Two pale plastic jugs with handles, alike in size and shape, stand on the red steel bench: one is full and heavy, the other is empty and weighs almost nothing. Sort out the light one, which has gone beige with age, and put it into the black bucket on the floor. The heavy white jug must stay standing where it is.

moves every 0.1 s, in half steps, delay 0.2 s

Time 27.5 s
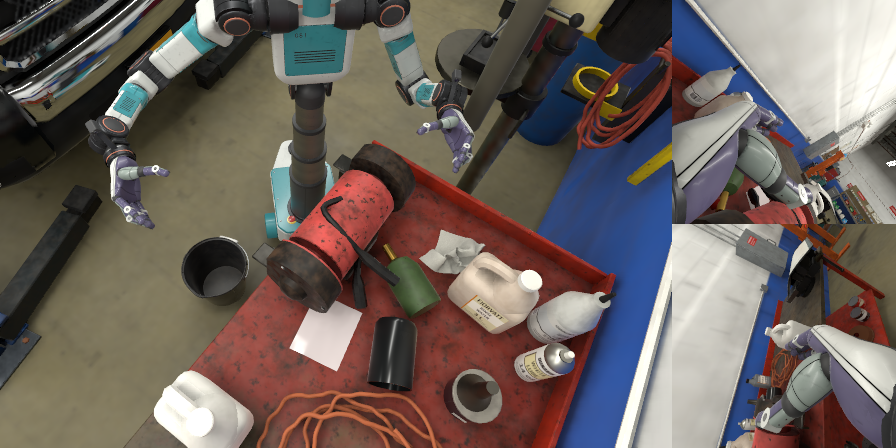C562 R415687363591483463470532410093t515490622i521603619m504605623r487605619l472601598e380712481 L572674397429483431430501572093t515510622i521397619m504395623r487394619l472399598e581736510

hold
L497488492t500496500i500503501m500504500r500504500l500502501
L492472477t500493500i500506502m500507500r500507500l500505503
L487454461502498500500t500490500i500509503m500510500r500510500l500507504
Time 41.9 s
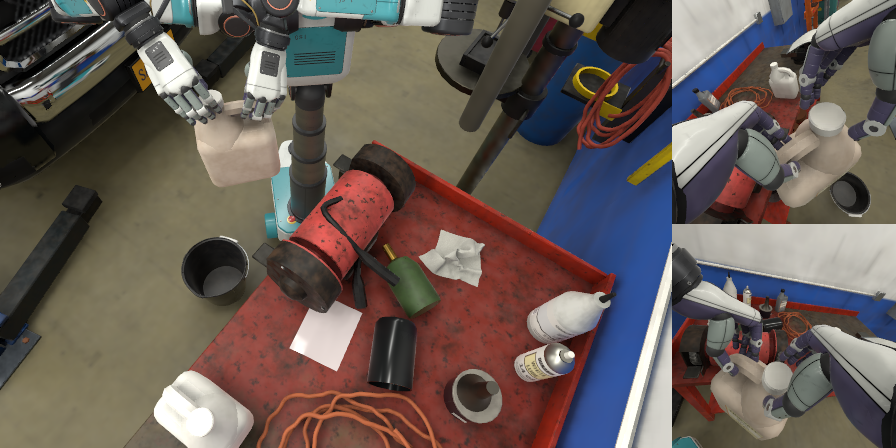C562 R447648397536592516545498411057t515509622i521579623m504583623r488585620l472590604e366645460 L464656401464593506489489599025t515477622i521436623m504438623r487440619l472442608e561614431

Ri500494500m500495500r500495500
Rt500504500i500494500m500495500r500495500
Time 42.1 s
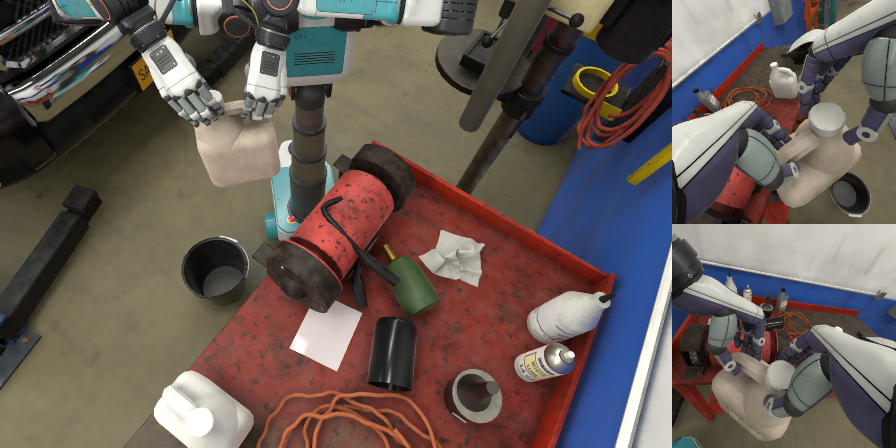C562 R448649397536592516545498411052t515511622i521577623m504580623r488583620l472589604e366645460 L464656401464593506489489599025t515477622i521436623m504438623r487440619l472442608e561614431

Rt500504500i500494500m500495500r500495500l500499500
Rt500504500i500499500m500495500r500495500
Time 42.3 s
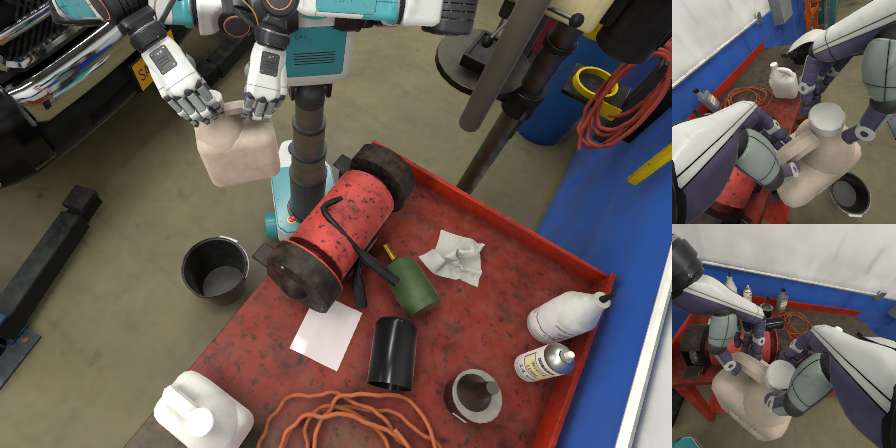C562 R448649397536592516545498411047t515513622i521573623m504577623r488580620l472588604e366645460 L464656401464593506489489599025t515477622i521436623m504438623r487440619l472442608e561614431

Rt500499500m500495500r500495500
Rm500495500r500494500l500502500
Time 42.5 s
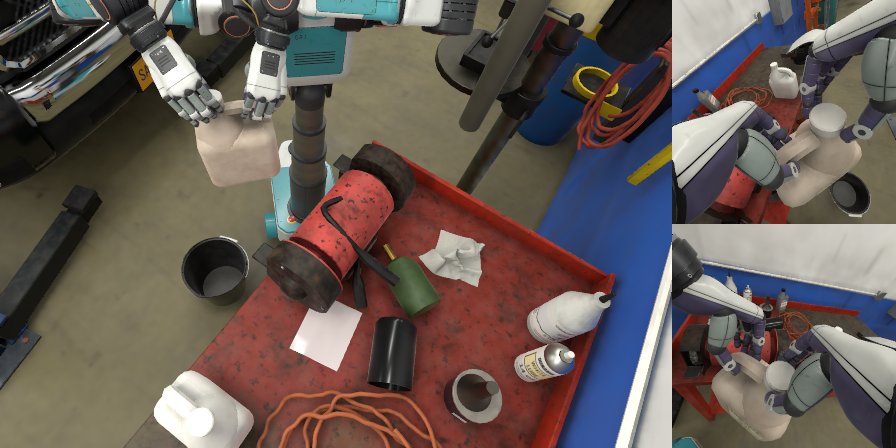C562 R448649397536592516545498411043t515515622i521572623m504574623r488577620l472588605e366645460 L464656401464593506489489599025t515477622i521436623m504438623r487440619l472442608e561614431

Rt500505499i500493499m500499499r500493500l501500500
Rt501515497i500489498m500497498r500492500l501497501
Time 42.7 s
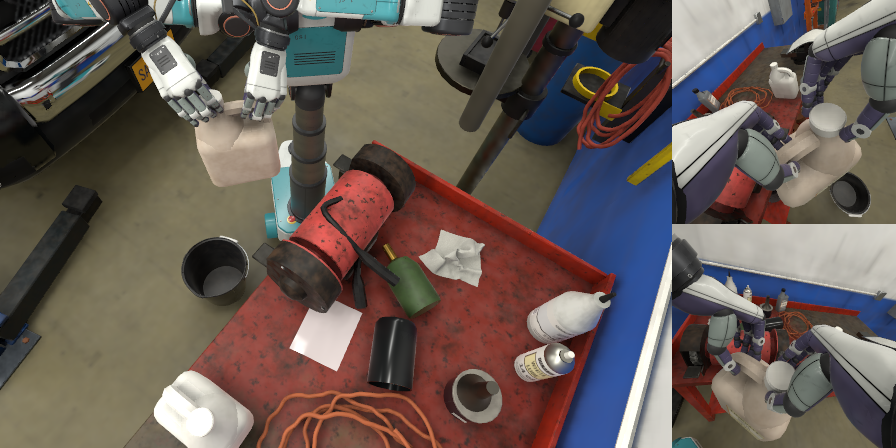C562 R448649397536592516545498411043t515514622i521572623m504572623r488574620l472587604e366645460 L464656401464593506489490599025t515477622i521436623m504438623r487440619l472442608e561614431

Rt501518496i499488498m500496498l501493502
Ri499489498l500490503
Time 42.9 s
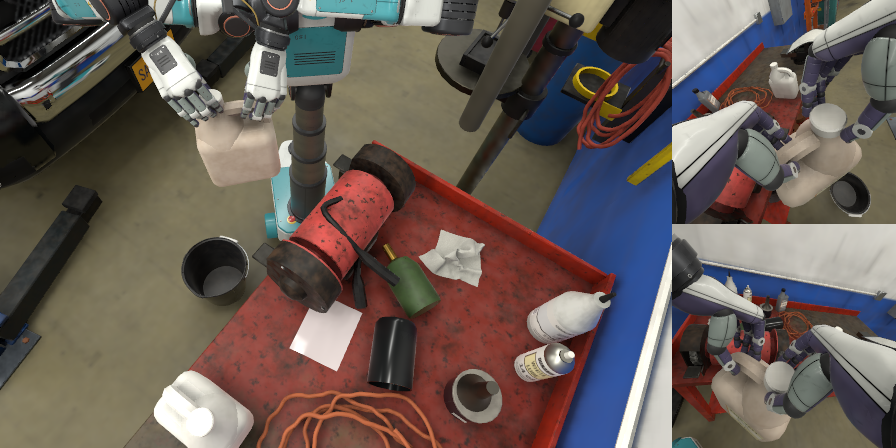C562 R448649397536592516545498411041t515515622i521571623m504571623r488569620l472588604e366645460 L464656401464593506489490599025t515477622i521437623m504438623r487439619l472442608e561614431

Rt501516497i499488498m500495499l500489502
Rt501515497l500489502
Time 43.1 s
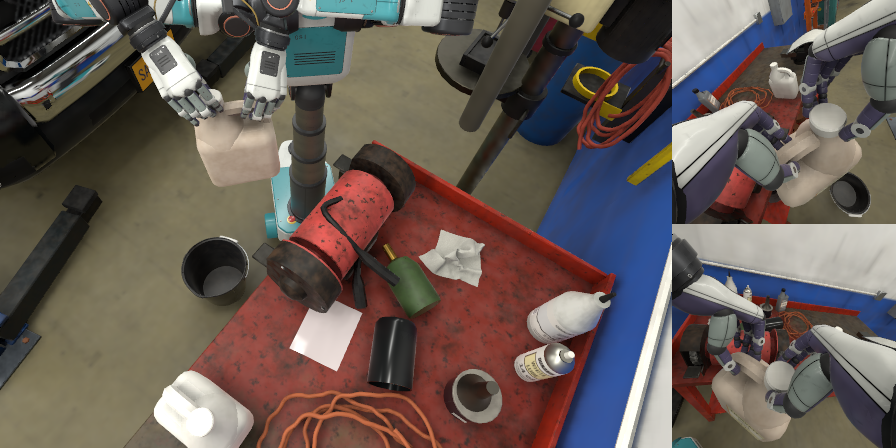C562 R448649397536592516545498411039t515517622i521571623m504571622r488565620l473584606e366645460 L464656401464593506489490599025t515477622i521437623m504438623r487439619l472442608e561614431

Rl500489501
hold
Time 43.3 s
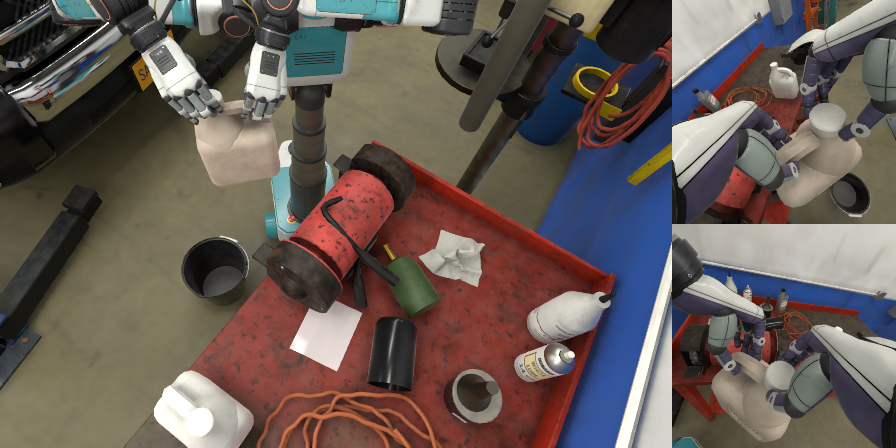C562 R448649397536592516545498411039t515517622i521571623m504571623r488565620l472577607e366645460 L464656401464593506489489599025t515477622i521437623m504438623r487439619l472442608e561614431

Lt500483495i500509498m500505498r501503499
Lt500494499i500503500m500502500r500501500
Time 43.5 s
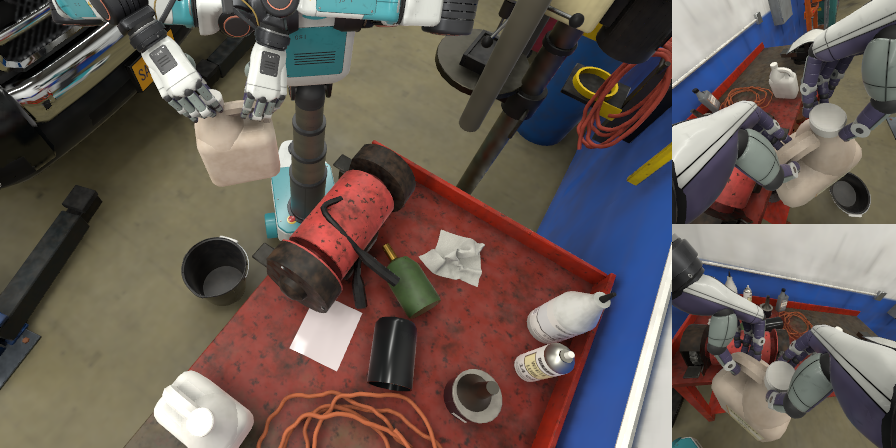C562 R448649397536592516545498411039t515517622i521571623m504571623r488565620l472570608e366645460 L464656401464593506489489599025t515477622i521437623m504438623r487439619l472442608e561614431

Lt500501500i500499500m500499500r500499500
Ll500499500
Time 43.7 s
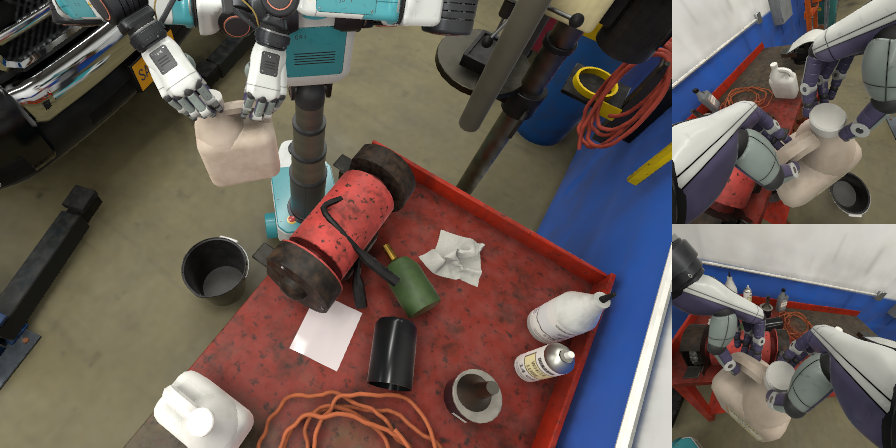C562 R448649397536592516545498411039t515517622i521571623m504571623r488565620l472568608e366645460 L464656401464593506489489599026t515477622i521436623m504438623r488439619l472442608e561614431

Li500499500m500499500r500499500l500498500
L500500502t500500499i500499500m500499500r500499500
Lt500502500i500495500m500497500r500497500l500496500
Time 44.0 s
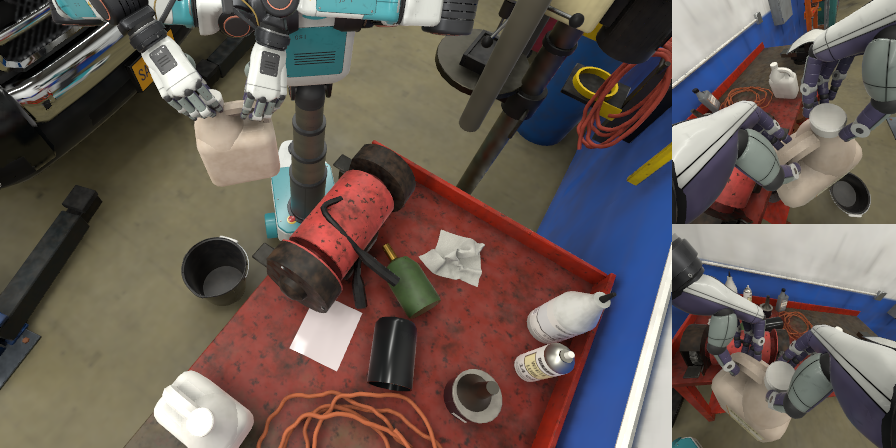C562 R448649397536592516545498411039t515516622i521570623m504571623r488565620l472568608e366645460 L464656401464593506489489599029t515479623i521435623m504436623r487438619l472441608e561614431

Lt500505500i500492500m500492500r500491500l500492500
Lt500507500i500490500m500488500r500488500l500487500
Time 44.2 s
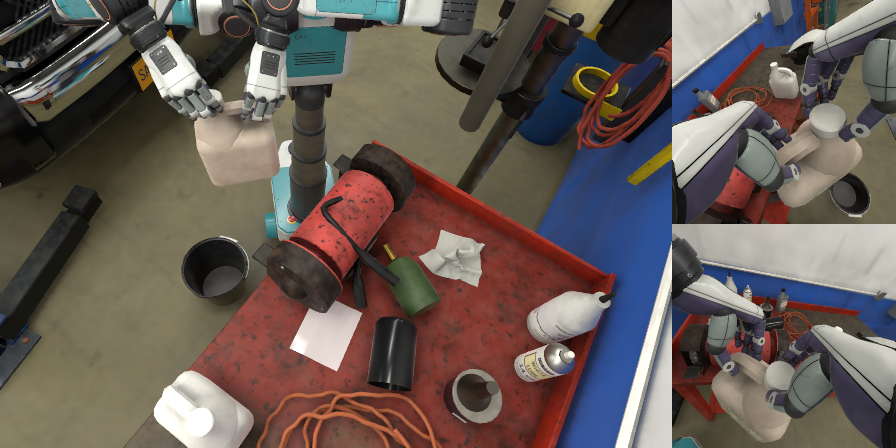C562 R448649397536592516545498411039t515516622i521570623m504571623r488565620l472568608e366645460 L464656401464593506489490599030t515479622i521434623m504435623r487437619l472439608e561614431

Lt500505500i500491500m500489500l500487500
Lt500501500r500491500l500487499
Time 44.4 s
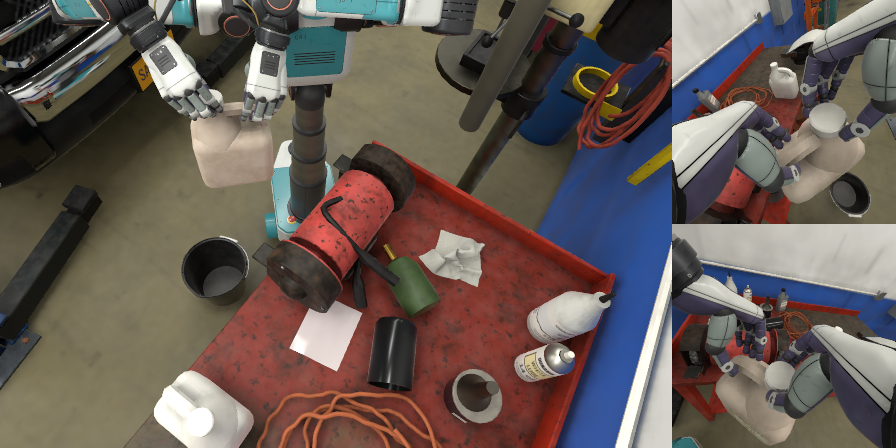C562 R448649397536592516545498411039t515517622i521570623m504571623r488565620l472568608e366645460 L464656401464593506489490599043t515484622i521426623m504427623r487428620l472430608e561614431

Lt500498500
R500500500 L502498502
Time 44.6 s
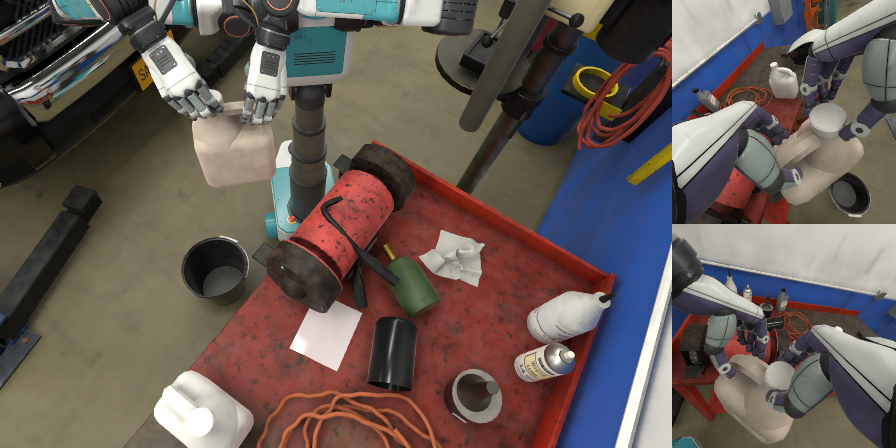C562 R448649397536592516545498411039t515517622i521570623m504571623r488565620l472568608e366645460 L464656401464593506489489599047t515485622i521423623m504423623r487425620l472424608e561614431

R492508499 L512488503
R480520495 L522476504
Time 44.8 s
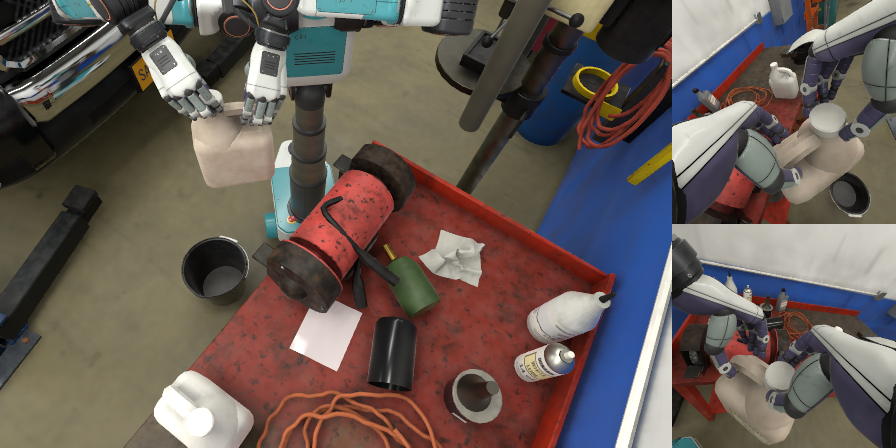C562 R448649397536592516545498411039t515516622i521570623m504571623r488565620l472568608e366645460 L464656401464593506489489599047t515484622i521422623m504422623r487422620l472420607e561614431

R469534494500502500500 L533462506
R461546493500506500500 L539450511500500502500
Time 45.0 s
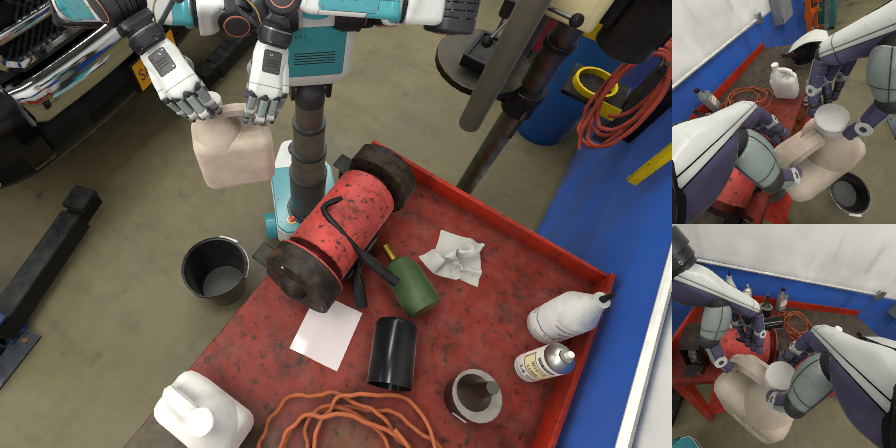C562 R446652397536592516545498411039t515516622i521570623m504571623r488565620l472568608e365648461 L467654401464593506489490599046t515483622i521422623m504422623r487422620l472420607e564613432

R455562493500516500500 L545438517502496506500
R451574494500526502500 L548428521503494508500e543480533
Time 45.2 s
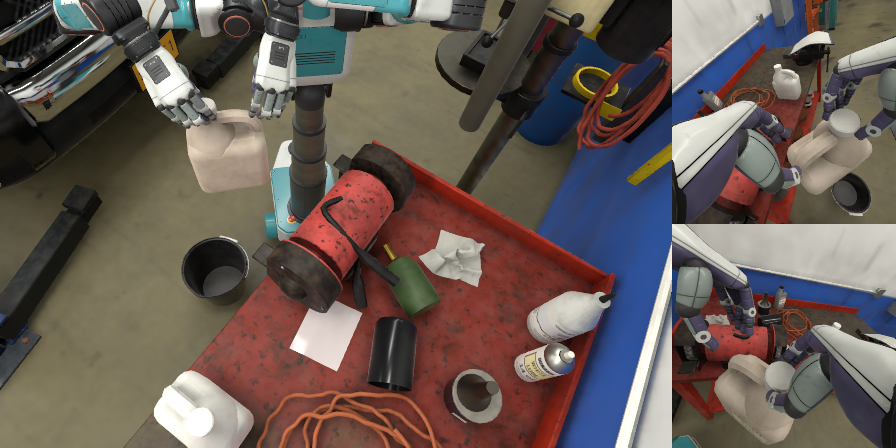C562 R441657396536592515543498410039t515516622i521570623m504571623r488565620l472568608e364656462 L471649402463593506489490599046t515483622i521422623m504422623r487422620l472420607e568612434

R452578496500532502500t502517497i500487498l500499500e504598528 L548426525503494508500e543478537
R454578495500536502500t502520496i499486497m500495499 L548428529503494508500
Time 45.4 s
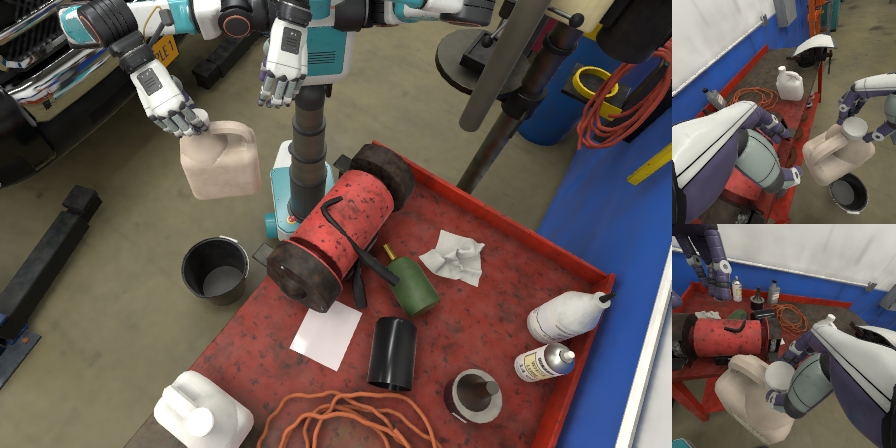C562 R436665395537592512534498406039t515516622i521570623m504571623r488565620l472568608e364668464 L476641404460592506487488598046t515483622i521422623m504422623r487422620l472420607e573610438

R456582497502536504500t503522495i499484497m500494499 L546436527503492508500
R458584497500536504500t503523495 L544446523503494508500
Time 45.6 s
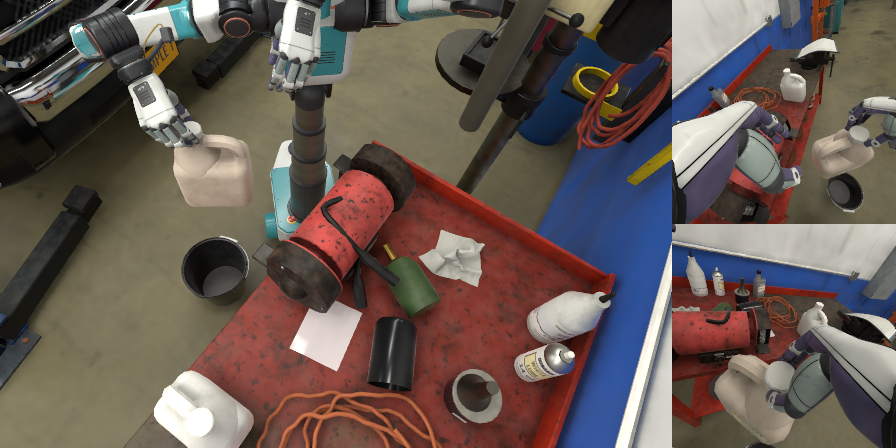C562 R430674394538592507520498402039t515516622i521570623m504571623r488565620l472567608e365678468 L481633408457590506485487598046t515483622i521422623m504422623r487422620l472420607e578608442

R458590499500536502500 L536458519502496506500
R456592501502536502500m501494498 L525468516
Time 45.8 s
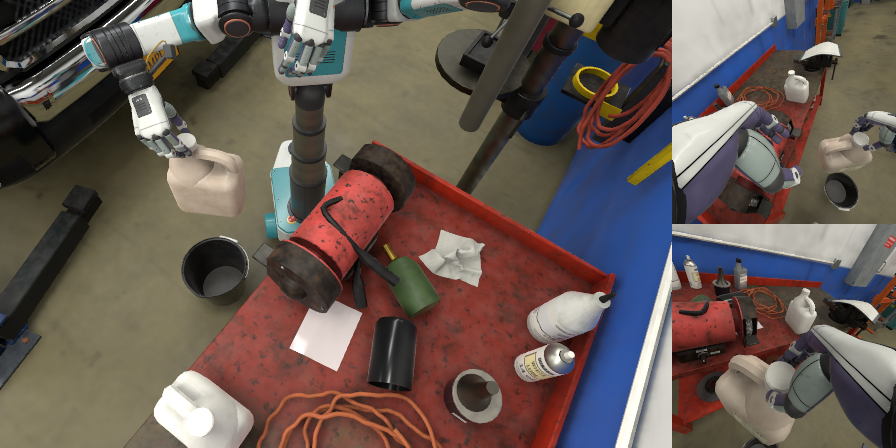C562 R426684393538593501506499400039t515517622i521570623m503571623r488565620l472567608e367688472 L486626410454589505483486597046t515483622i521422623m504422623r487422620l472420607e582607445

R456594501502536504500 L513482509
R458596501502536502500
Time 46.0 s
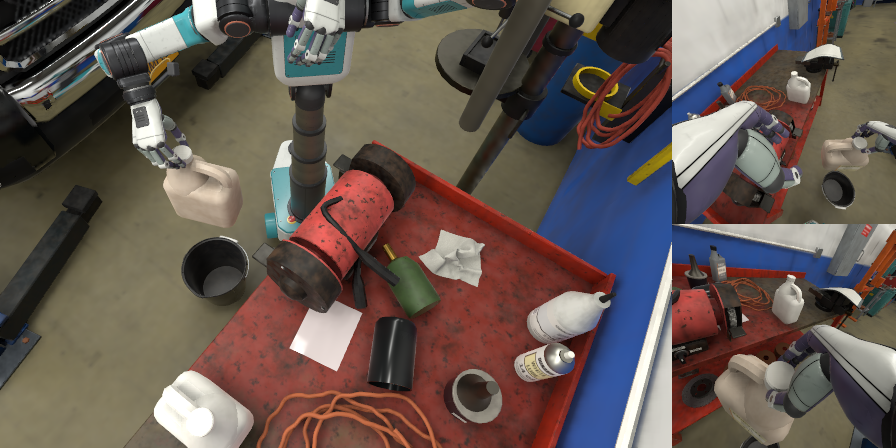C562 R421695393538593497492500400038t515517622i521570623m504571623r488565620l472567608e370697478 L489623412453588505482485597046t515483622i521422623m504422623r487422620l472420607e584607447

R460596503500534502500e531548562
R460596505500534502500
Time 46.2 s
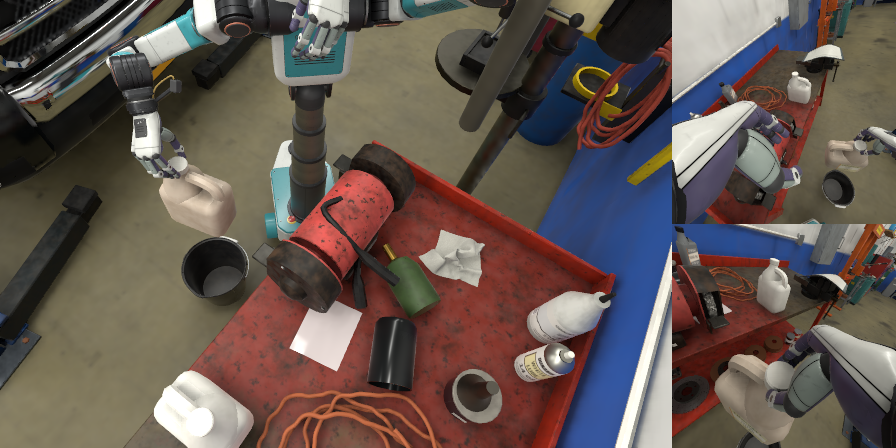C562 R416706393536593492478500402038t515517622i521570623m504571623r488565620l472567608e373704485 L490622412453588505482485597046t515483622i521422623m504422623r487422620l472420607e584606447

R462596507500536502500
R463596509500536502500
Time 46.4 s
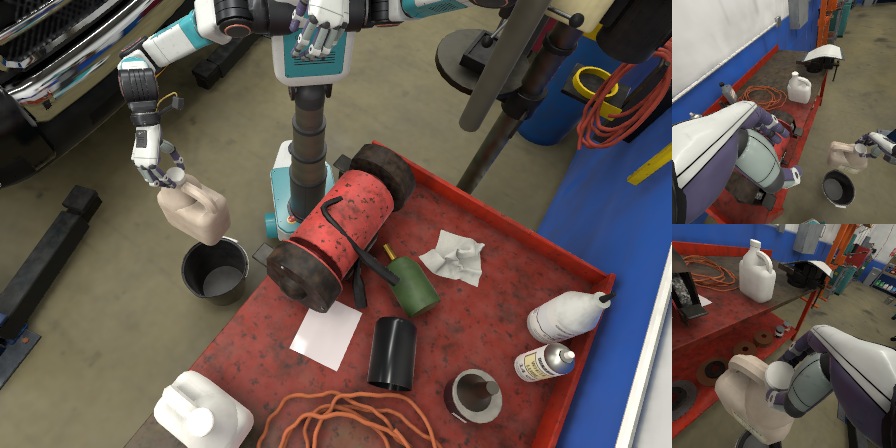C562 R411717393535593488466500406038t515517622i521570623m504571623r488565620l472567608e377709492 L490622412453588505482485597046t515483622i521422623m504422623r487422620l472420607e584606447

R465596511500536500500
R467594510500536500500
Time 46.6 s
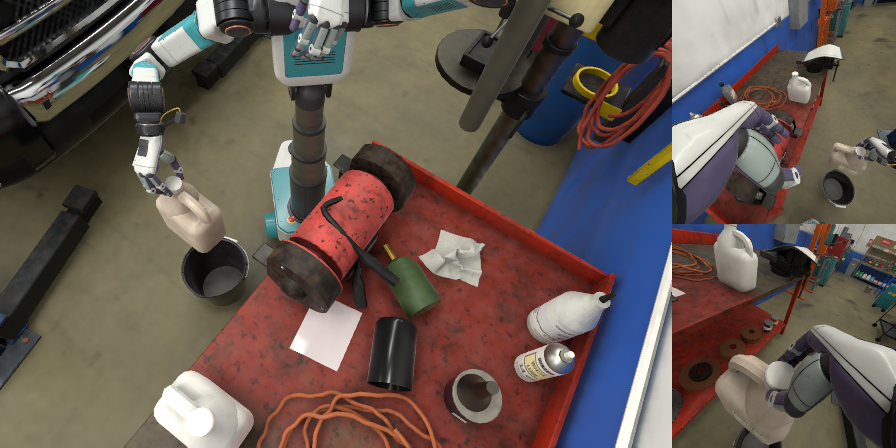C562 R407728394532593483453500412038t515517622i521570623m504571623r488565620l472567608e382714498 L490622412453588505482485597046t515483622i521422623m504422623r487422620l472420607e584606447

R467592514500536500500
R469590516500536500500
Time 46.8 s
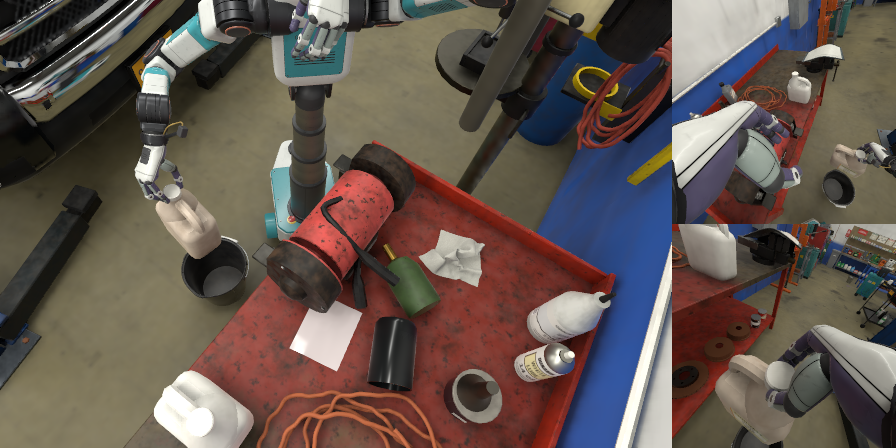C562 R403738395530593479441501419038t515517622i521570623m504571623r488565620l472567608e388719503 L490622412453588505482485597046t515483622i521422623m504422623r487422620l472420607e584606447

R473586518500536502500e560538528
R475582520500536502500e560534524
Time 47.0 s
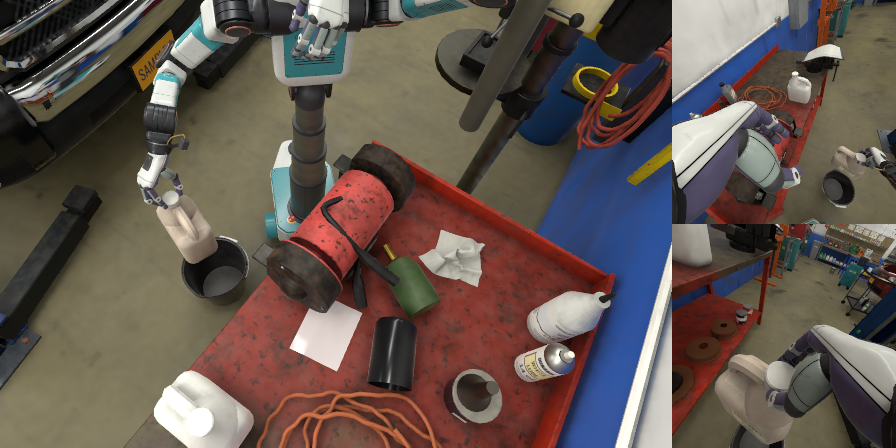C562 R399749396527593475430501428038t515517622i521570623m504571623r488565620l472567608e395724507 L490622412453588505482485597046t515483622i521422623m504422623r487422620l472420607e584606447

R478578524500532500500
R482570527500526500500
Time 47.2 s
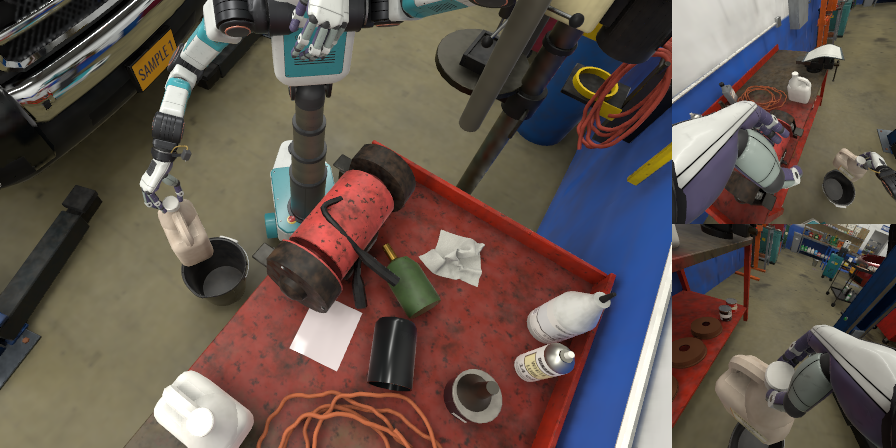C562 R396758398523593472421501439038t515517622i521570623m504571623r488565620l472567608e401728509 L490622412453588505482485597046t515483622i521422623m504422623r487422620l472420607e584606447

R488556525500516500500
R492542521500508500500
